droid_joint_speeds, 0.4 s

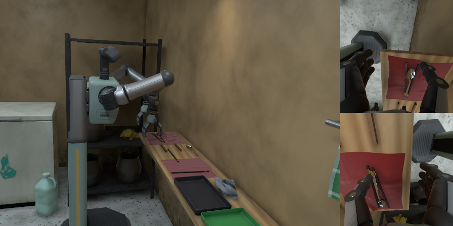R joints 114 7 -113 116 -62 13 17, 393 14 67, 0 0 -100, -100 -2 0, 106, tips 0 -65 145, 23 59 146, 0 59 146, -23 60 146. L joints 123 55 -125 132 -72 9 -16, 399 267 82, 0 -1 -100, 100 1 0, 106, tips 0 64 145, 23 -60 147, 0 -60 147, -23 -60 147. Torso joints 708. Base. Camera -91 -1903 691, 29 93 -23, 96 -29 6

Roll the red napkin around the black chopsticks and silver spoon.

[-0.02, -0.01, -0.01, 0.00, 0.00, -0.02, 0.01, 0.26, 0.000, 0.013, 0.000, 0.000, -0.012, 0.000, 0.000, -0.015, 0.000, 0.000, -0.016, 0.000, -0.08, -0.10, 0.03, 0.02, 0.05, -0.05, 0.11, 0.28, 0.000, -0.021, 0.000, 0.000, 0.015, 0.000, 0.000, 0.016, 0.000, 0.000, 0.016, 0.000, 0.000, 0.000, 0.000, 0.000]
